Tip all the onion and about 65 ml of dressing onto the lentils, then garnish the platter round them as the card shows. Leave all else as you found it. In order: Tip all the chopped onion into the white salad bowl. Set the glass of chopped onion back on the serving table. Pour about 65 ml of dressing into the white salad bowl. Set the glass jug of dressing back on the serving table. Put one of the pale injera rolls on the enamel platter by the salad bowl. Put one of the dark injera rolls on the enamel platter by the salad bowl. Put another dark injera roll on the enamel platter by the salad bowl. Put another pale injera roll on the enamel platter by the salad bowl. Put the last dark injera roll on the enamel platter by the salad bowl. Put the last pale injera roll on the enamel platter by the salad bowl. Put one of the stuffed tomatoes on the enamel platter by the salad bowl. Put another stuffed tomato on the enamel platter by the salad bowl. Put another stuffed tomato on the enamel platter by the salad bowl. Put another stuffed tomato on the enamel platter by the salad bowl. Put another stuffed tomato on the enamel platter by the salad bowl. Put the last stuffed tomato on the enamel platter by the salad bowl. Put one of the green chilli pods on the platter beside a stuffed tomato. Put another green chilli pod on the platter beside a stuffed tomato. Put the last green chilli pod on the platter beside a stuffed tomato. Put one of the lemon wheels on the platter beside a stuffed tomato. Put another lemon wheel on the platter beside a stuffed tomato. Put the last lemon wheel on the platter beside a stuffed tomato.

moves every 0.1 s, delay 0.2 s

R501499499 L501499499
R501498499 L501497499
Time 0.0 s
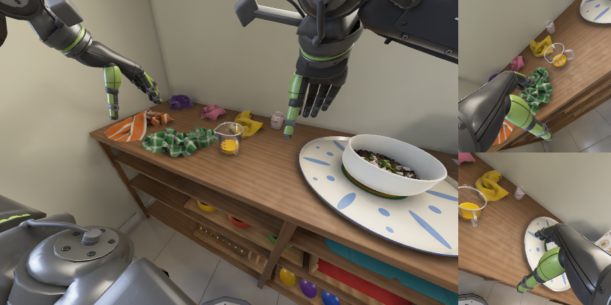C538 R533535320500600500552500585096t515488623i521606624m504606625r487607622l472604602e581510256 L440535340500600500448499415096t515512623i521394624m504394625r487393622l472396602e383531278 E532538

R501494500e499495501 L501493500e500495500
R501489500e499489501 L501488500e500490500
R501483499e499483501 L501483500e499485500
R501479499e499479500 L501479499e500481500
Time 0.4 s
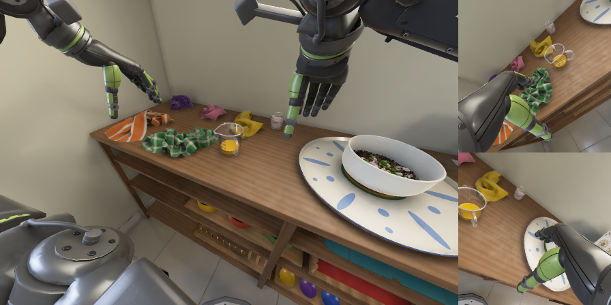C538 R533535320500600500552500585096t515488623i521606624m504606625r487607622l472604602e581510256 L440535340500600500448499415096t515512623i521394624m504394625r487393622l472396602e383530278 E532538

R501474499e497477500 L501474499e501477500
R501474499e497477500 L501473499e501476501
R501477499e498478501 L501476500e500478501
R501477500e498478501 L501476500e500479501
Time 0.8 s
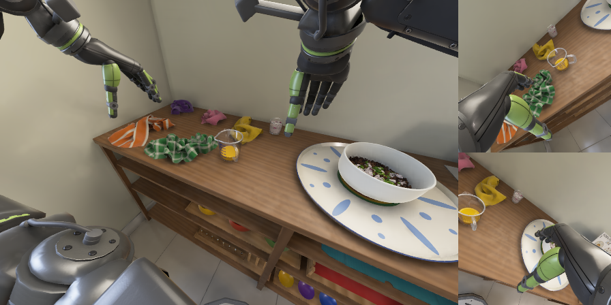C538 R533533320500600500552500585096t515488623i521606624m504606625r487607622l472604602e580510256 L440534340499600499448499415096t515512623i521394624m504394625r487393622l472396602e383531278 E532538

R501478500e498478501 L501477499e500479500
R501477499e498478500 L501477499e500479500
R501479499e499479501 L501479499e500481500
R501479499e499479501 L501478499e500481501
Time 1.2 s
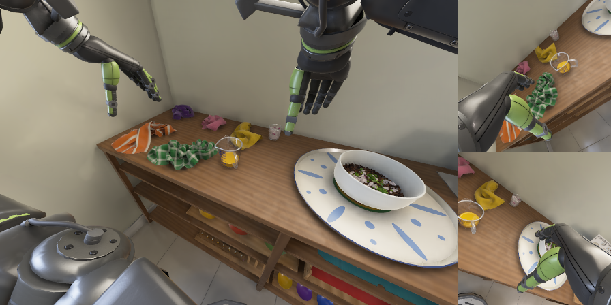C538 R533533320500600500552500585096t515488623i521606624m504606625r487607622l472604602e580510256 L440533340500600500448499415096t515512623i521394624m504394625r487393622l472396602e383530278 E532538

R501478499e499479501 L501477499e500480501
R501479499e499479501 L501479499e500480500
R501479499e499479501 L501479499e499480500
R501478499e498478501 L501477499e500479501
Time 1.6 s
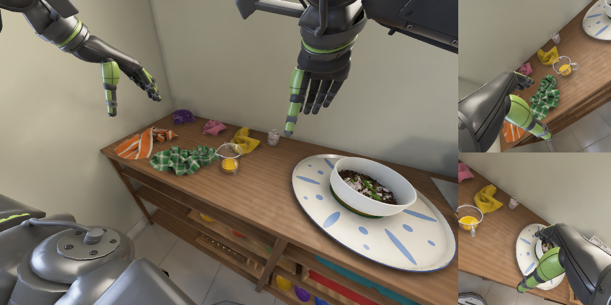C538 R533533320500600500552500585096t515488623i521606624m504606625r487607622l472604602e580510256 L440534340499600499448499415096t515512623i521394624m504394625r487393622l472396602e383530278 E532538

R501477499e498478501 L501477499e500479501
R500478499e498478501 L501478499e500480500
R500479498e499479501 L501478499e500480500
R500479498e499479501 L501478499e500480500
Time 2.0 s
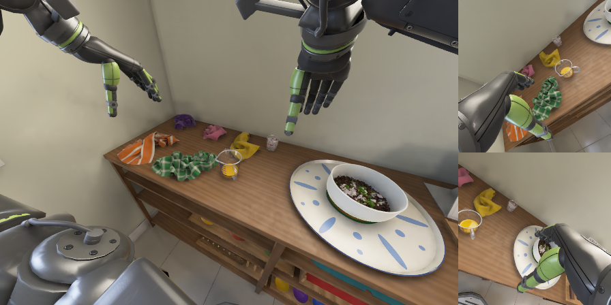C538 R533533320500600500552500585096t515488623i521606624m504606625r487607622l472604602e580509256 L440534340500600499448499415096t515512623i521394624m504394625r487393622l472396602e383529278 E532538

R501478499e499479501 L501478498e500480501
R501480499e499479501 L501480498e499482501
R501485498e501482502 L501484499e498485500
R501490498e500488501 L500489499e499490500
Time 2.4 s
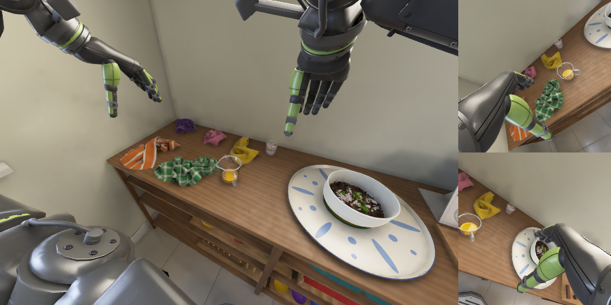C538 R533534320500600500552500585096t515488623i521606624m504606625r487607622l472604602e580509256 L440534339499600499448499415096t515512623i521394624m504394625r487393622l472396602e383530278 E532538

Re499495501
hold
hold
L501498498
hold
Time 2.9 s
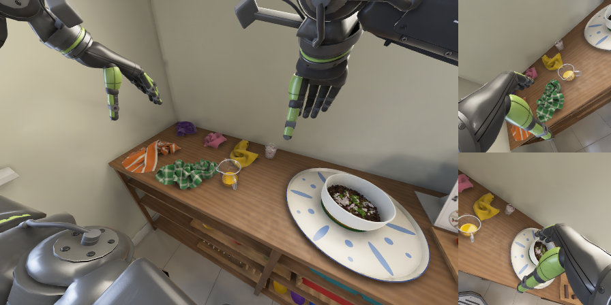C538 R533535320500600500552500585096t515488623i521606624m504606625r487607622l472604602e581510256 L440536340500600500448499415096t515512623i521394624m504394625r487393622l472396602e382531278 E532538

B500501501
B503506508
B509515520
B514527535
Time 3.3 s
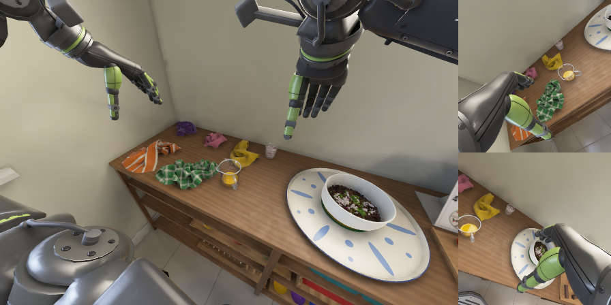C538 R533535320500600500552500585096t515488623i521606624m504606625r487607622l472604602e580510257 L440535340499600500448499415096t515512623i521394624m504394625r487393622l472396602e382531278 E532538

B519537548
B522545558
B525550564
B525552567
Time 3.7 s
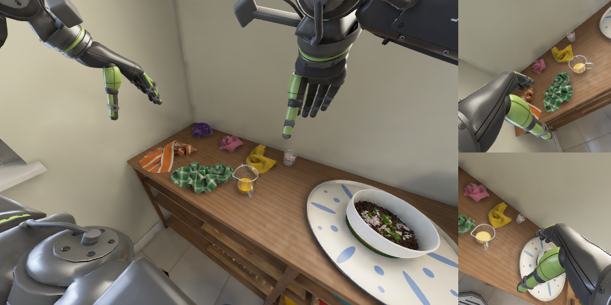C538 R532535320500600500552500585096t515488623i521606624m504606625r487607622l472604602e579510257 L440535340499600500448499415096t515512623i521394624m504394625r487393622l472396602e381531279 E532538

B525551566
B523547561
B520541553
B516532543
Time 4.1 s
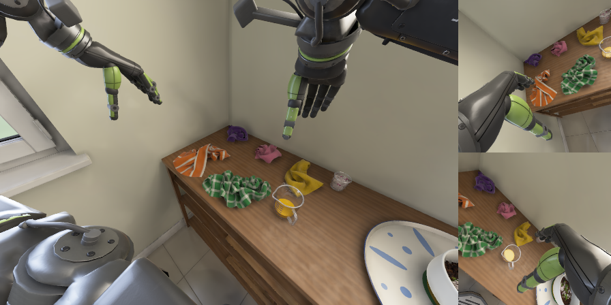C538 R533535319500600500552500585096t515488623i521606624m504606625r487607622l472604602e581510254 L440536339500600499448499415096t515512623i521394624m504394625r487393622l472396602e383531276 E532538

B511522529
B505511514
hold
hold
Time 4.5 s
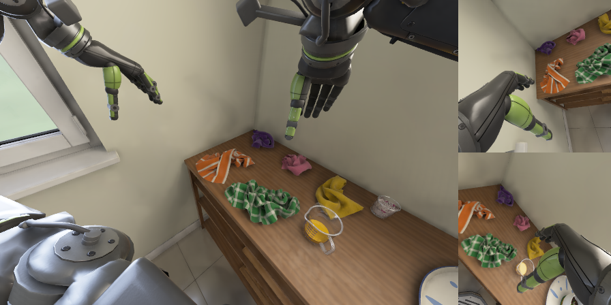C538 R534535318500600500552500585096t515488623i521606624m504606625r487607622l472604602e583509253 L441536338500600499448499415096t515512623i521394624m504394625r487393622l472396602e384530275 E532538

hold
hold
hold
hold
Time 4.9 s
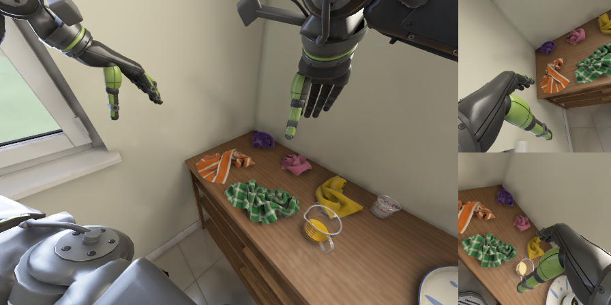C538 R533535320500600500552500585096t515488623i521606624m504606625r487607622l472604602e580510256 L440535340499600500448499415096t515512623i521394624m504394625r487393622l472396602e382530278 E532538

hold
hold
R502498496
hold
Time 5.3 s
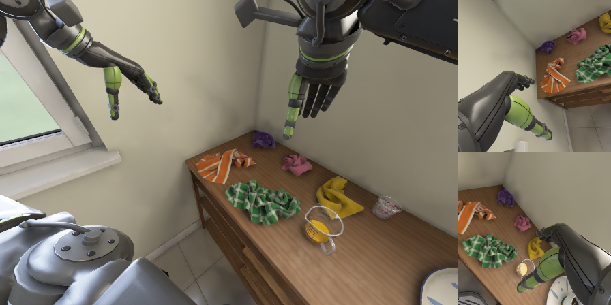C538 R533535319500600500552500585096t515488623i521606624m504606625r487607622l472604602e581510256 L440535339500600499448499415096t515512623i521394624m504394625r487393622l472396602e383530277 E532538

R500499499 L500499499 E490500
E468500
E436499
E403499
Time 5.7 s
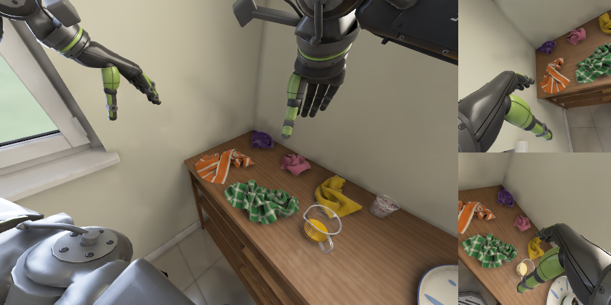C538 R526535322500600500546500589096t515488623i521606624m504606625r487607622l472604602e578510261 L432536335500600499454499411096t515512623i521394624m504394625r487393622l472396602e379531269 E528538

E375499
E356499
E348499
E352499
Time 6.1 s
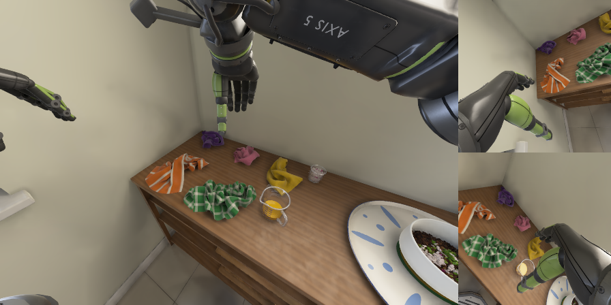C537 R482535324500600500503500600096t515488623i521606624m504606625r487607622l472604602e555510292 L391536296500600499497499400096t515512623i521394624m504394625r487393622l472396602e371531214 E502538

E367499
E392499
E425499
hold
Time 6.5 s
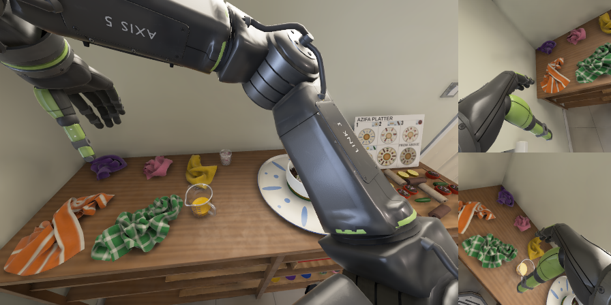C537 R425535294500600500443500582096t515488623i521606624m504606625r487607622l472604602e503510312 L370536218500600499557499418096t515512623i521394624m504394625r487393622l472396602e403531140 E466537

hold
hold
hold
hold
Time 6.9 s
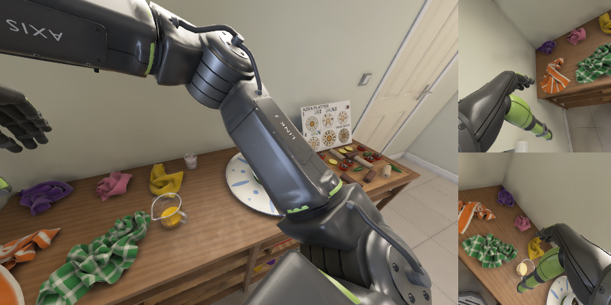C537 R419535287500600500435500576096t515488623i521606624m504606625r487607622l472604602e495510312 L371536205500600499565499424096t515512623i521394624m504394625r487393622l472396602e412531131 E460537

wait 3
R501501499498500501500
R500503497493501501500
R498505494488502502500e500506505
R497507491483503503500e501507507
R496508489477504504500e502511511
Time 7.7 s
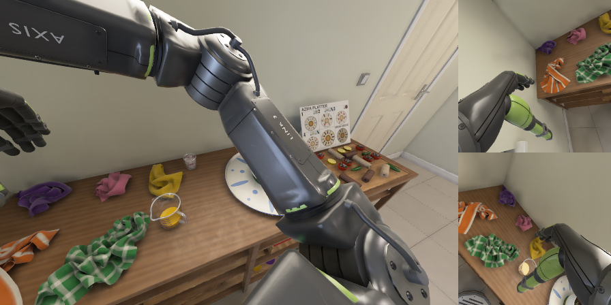C537 R418537286499600493436504577096t515488623i521606624m504606625r487607622l472604602e495512314 L371536205500600499565499424096t515512623i521394624m504394625r487393622l472396602e412531131 E460537

R495507486472505504500e502515513
R494504484467508504500e503518515
R494500483461510503500e504520516
R493493484456513502500e506523518
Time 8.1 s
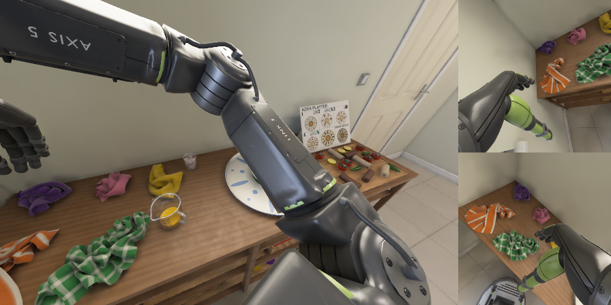C537 R415540279492591459440529575096t515488623i521606624m504606625r487607622l472604602e496518319 L371536205500600499565499424096t515512623i521394624m504394625r487393622l472396602e412531131 E460537

R493486487451516500500e507527519
R492478494447518497500e508529519
R491471504442520494500e510532519
R490466517438522491500e512535519
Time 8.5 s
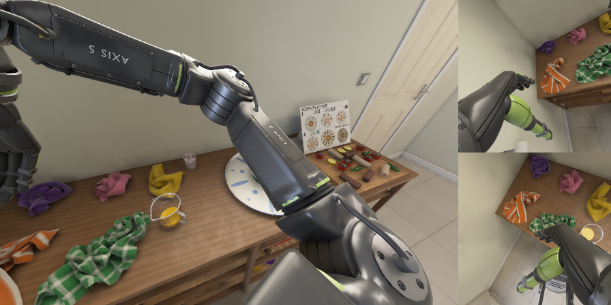C537 R410533270475537410456578544096t515488623i521606624m504606625r487607622l472604602e499529328 L371536205500600499565499424096t515512623i521394624m504394625r487393622l472396602e412531131 E460537

R490463533435523488500e514536518
R490464552432522485500e516538516
R491470570428521482500e520539515
R493482587425519480500e523539513
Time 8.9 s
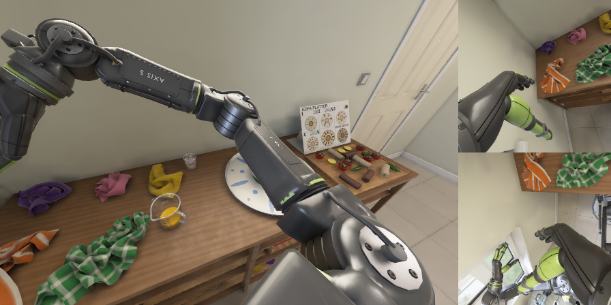C537 R405517281448468421474594479096t515488623i521606624m504606625r487607622l472604602e506544335 L371536205500600499565499424096t515512623i521394624m504394625r487393622l472396602e412531131 E460537

R497495601424517480500
R502513611423515480500
R510528614422514482500
R519538612422513485500
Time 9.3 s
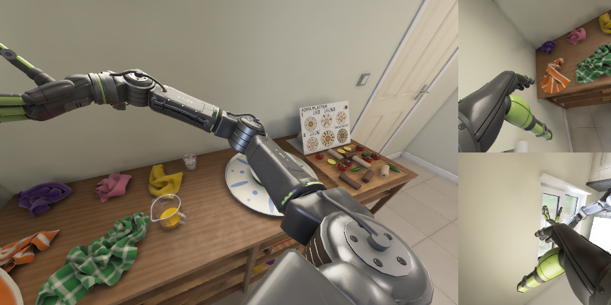C537 R400513329417444509477519404096t515488623i521606624m504606625r487607622l472604602e516561340 L371537205500600499565499424096t515512623i521394624m504394625r487393622l472396602e412532130 E460537

R527544606424512489500
R535547596427512493500
R541548584429512496500
R546547573432512500500
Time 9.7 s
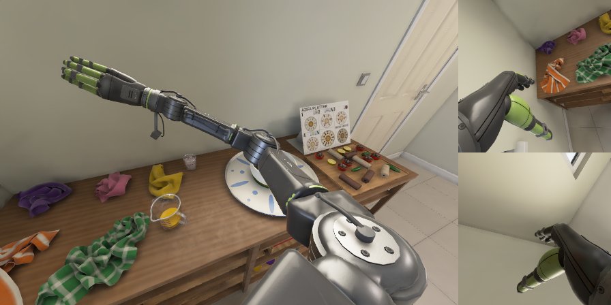C537 R408530372417495555460436434096t515488623i521606624m504606625r487607622l472604602e528570341 L371537205500600499565499424096t515512623i521394624m504394625r487393622l472396602e412532130 E460537

R548544561436513503500
R549544549440514505500
R549541539445515506500
R547540529450515507500
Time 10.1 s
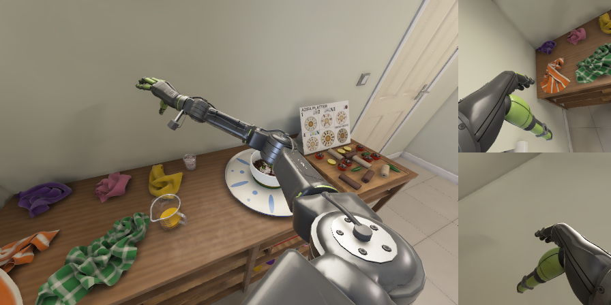C537 R427553401425549545457413524096t515488623i521606624m504606625r487607622l472604602e541568342 L371537205500600499565499424096t515512623i521394624m504394625r487393622l472396602e411532130 E460537

R543535521455515507500e518501499
R539532515459514507500e519497498
R535526510465513507500e517496498
R531521505470512506500
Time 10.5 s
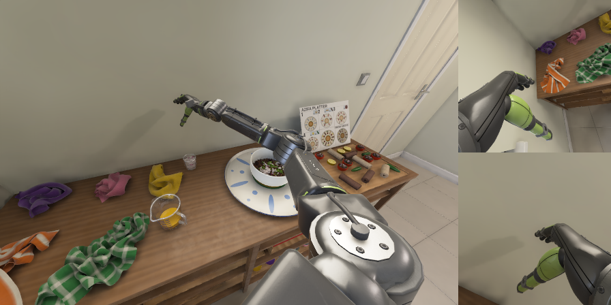C537 R446570412426565517477451584096t515488623i521606624m504606625r487607622l472604602e550568341 L371536205500600499565499424096t515512623i521394624m504394625r487393622l472396602e411531130 E460537

R525518502475510504500
R519513501481508503500
R514508500487506502500
R509504499492504501500
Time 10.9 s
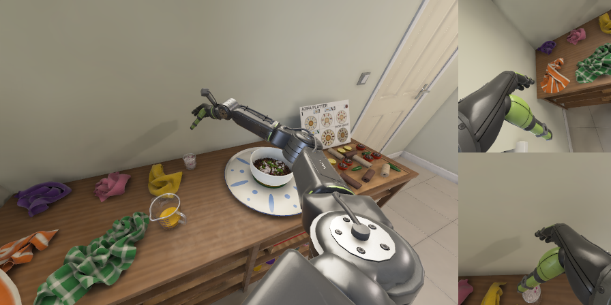C537 R458580414422562501496493600096t515488623i521606624m504606625r487607622l472604602e555568340 L371535205500600499565499424096t515512623i521394624m504394625r487393622l472396602e411531130 E460537

R504501499
hold
hold
hold
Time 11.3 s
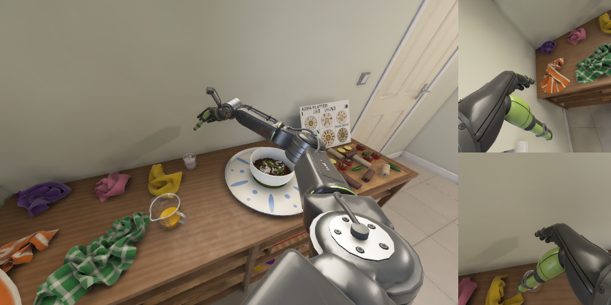C537 R460581414421562500500500600096t515488623i521606624m504606625r487607622l472604602e556567340 L371536205500600499565499424096t515512623i521394624m504394625r487393622l472396602e411531130 E460537

hold
R501498499
R501497498
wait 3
R501509499e502501499
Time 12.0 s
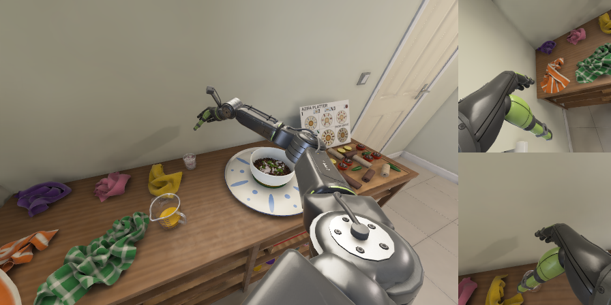C537 R460581413421562500499500600096t515488623i521606624m504606625r487607622l472604602e556567340 L371536205500600499565499424096t515512623i521394624m504394625r487393622l472396602e411531130 E460537

R501522499e502505499
R500536500e500512498
R500546500e499517497
R498550500500500501500e496518497
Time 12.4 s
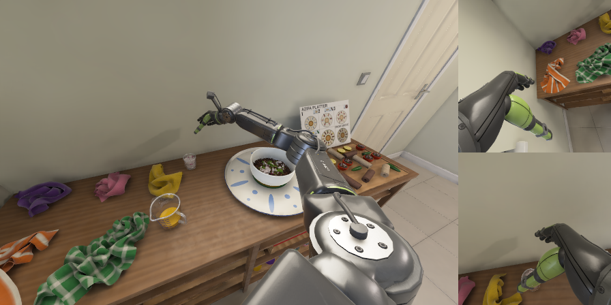C537 R460592414422562500499500600096t515488623i521606624m504606625r487607622l472604602e556570339 L371536205500600499565499424096t515512623i521394624m504394625r487393622l472396602e411531130 E460537

R497551499
R493548499
R490543499
R491533499
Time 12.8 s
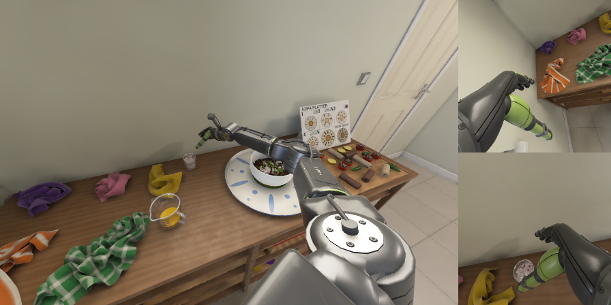C537 R458612414421561499499500600096t515488623i521606624m504606625r487607622l472604602e553578338 L371536205500600499565499424096t515512623i521394624m504394625r487393622l472396602e411531130 E460537

R494523499
R497511500
R499503499
hold
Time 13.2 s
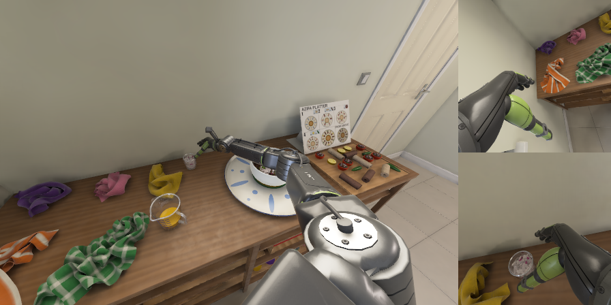C537 R455623413421561499499500600096t515488623i521606624m504606625r487607622l472604602e548583337 L371536205500600499565499424096t515512623i521394624m504394625r487393622l472396602e411531130 E460537

hold
hold
hold
R496506500t500505501i500495501m500495500r500495500l500497502
R491514500
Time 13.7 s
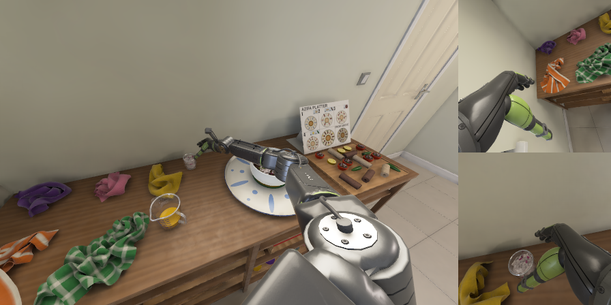C537 R455623413421561500499500600096t515488623i521606624m504606625r487607622l472604602e548583337 L371536205500600499565499424096t515512623i521394624m504394625r487393622l472396602e411531130 E460537

R486521499i500493501m500495500r500495500l500497502
R485524499t500506500i500494500m500495500r500495500l500496502
R484524499t500506500i500495500m500495500r500495500
R485522499t500506500i500496500m500495500r500495500l500497501
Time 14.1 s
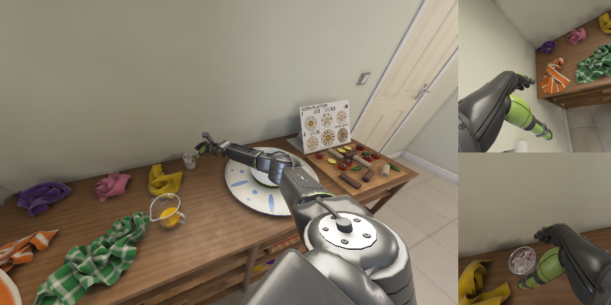C537 R449631413421561499499500600090t515494624i521597626m504600625r488600622l472600604e541587336 L371536205500600499565499424096t515512623i521394624m504394625r487393622l472396602e411531130 E460537

R486517499500500500500t500506500i500495500m500495500r500495500
R489512500t500506500i500495500m500495500r500495500
R494505500t500506500i500496500m500495500r500495500l501491504
Rt500506500i500495500m500495500r500495500l501485504
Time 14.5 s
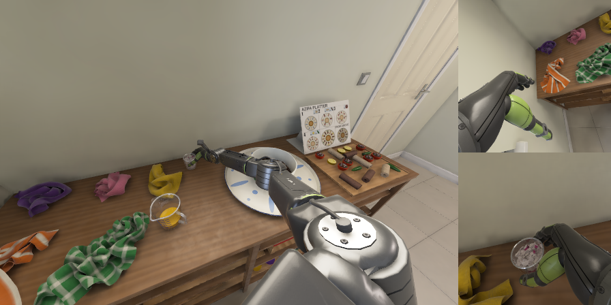C537 R443639413421561499499500600075t515502624i521591625m504594625r488594622l472597606e531590334 L371536205500600499565499424096t515512623i521394624m504394625r487393622l472396602e411531130 E460537

Rt500506500i500495500m500495500r500495500l501487503
Rt500505500i500495500m500495500r500495500l500494500
Rt499500500i500501500m500495500r500495500l500497500
Ri500501500m500495500r500495500l500496500
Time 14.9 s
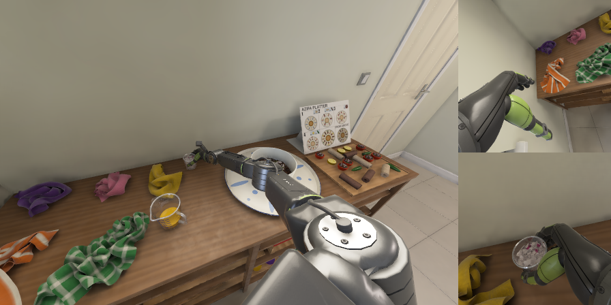C537 R443640413421561499499500600065t515507624i521587625m504587625r488587622l473583609e530590334 L371536205500600499565499424096t515512623i521394624m504394625r487393622l472396602e411531130 E460537

Rt500504500i500498500m500499500r500496500l500501500
Rt501514500i500493500m500498500
Rt501522499i500489500m500496500
Rt502524498i500488500m500494499
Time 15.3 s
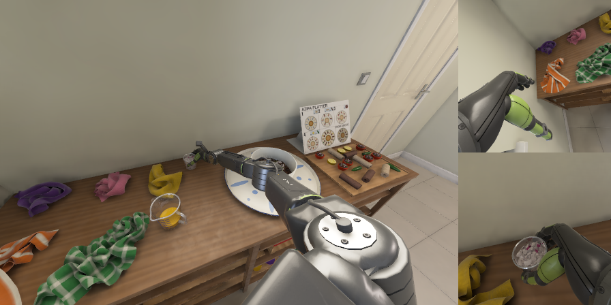C537 R443640413421561499499500600064t515508624i521587625m504586625r488582622l473583609e530590334 L371536205500600499565499424096t515512623i521394624m504394625r487393622l472396602e411531130 E460537

R501497500i500487499m500493499r500498500l500499500
R502489500t501522497m500492499r500497500
R503477499
R510466498501501499500r500497500e525485508
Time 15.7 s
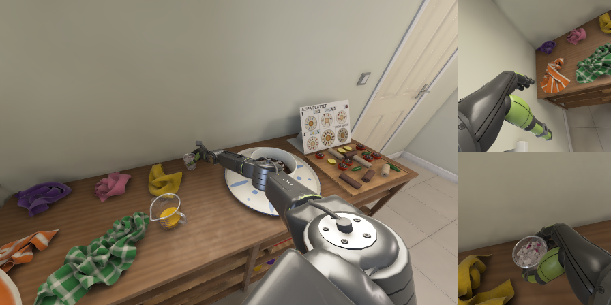C537 R443637413421561499499500600062t515510625i521587625m504586625r488582622l473583609e531590334 L371536205500600499565499424096t515512623i521394624m504394625r487393622l472396602e412531130 E460537

R519460497502501498500
R532461496502502496500
R542466494503502495500
R546469493504502494500
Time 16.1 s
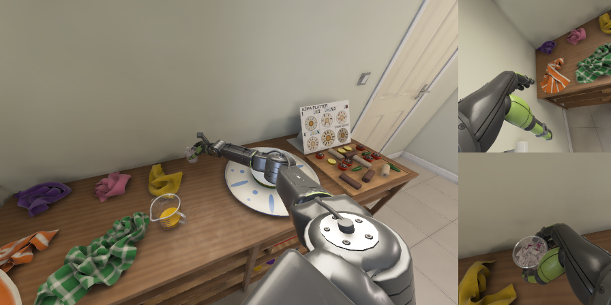C537 R451624413423564502501498600062t515510625i521587625m504586625r487581622l473582609e545584337 L371536204500600499565499424096t515512623i521394624m504394625r487393622l472396602e412531130 E460537

R547470493504503494500
R548473493504503493500
R549476493504503493500
R551479493504503492500
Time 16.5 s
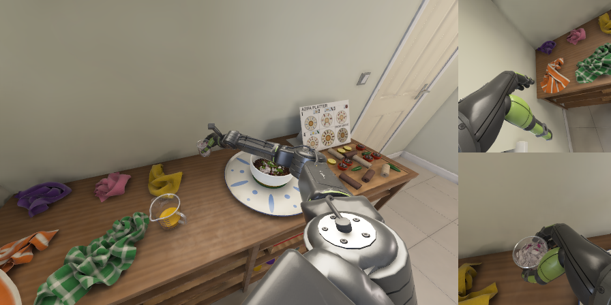C537 R473611410431572511506490599062t515510625i521587625m504586625r487581622l473582609e564577335 L371536205500600499565499424096t515512623i521394624m504394625r487393622l472396602e411531130 E460537

R552482493504504491500
R553485493504505491500
R553487493504505491500
R553490493504505490500
